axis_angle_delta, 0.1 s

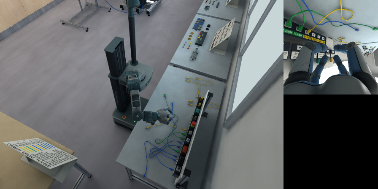R 510 -325 183, 52 62 -60, -28 78 56, 33, tips 0 -26 157, 26 0 157, 0 26 157, -26 0 157. Base. Camera 587 -1026 1385, -25 54 -81, 91 42 -1

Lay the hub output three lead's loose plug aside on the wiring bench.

position: -0.8 4.0 -1.2; rotation: -0.14 0.11 0.98 9.6; gripper: 3.3; thumb: 0.0 0.1 0.0; index: 0.0 0.0 0.0; middle: 0.0 0.0 0.0; ring: 0.0 0.0 0.0
base: 0.0 0.0 0.0
